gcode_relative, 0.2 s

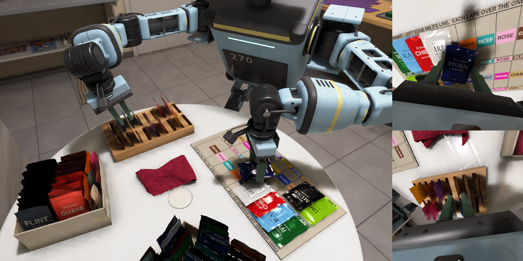R 623 -208 122, -24 12 -96, 85 -46 -27, 19. L 531 186 46, 4 9 -99, -82 -57 -8, 63. Base. Camera 991 267 570, -64 -39 -66, -52 85 0

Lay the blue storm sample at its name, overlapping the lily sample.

T2 G91 G1 X17.8 Y-12.0 Z0.2 A0.1 B-2.6 C14.1 S60.4
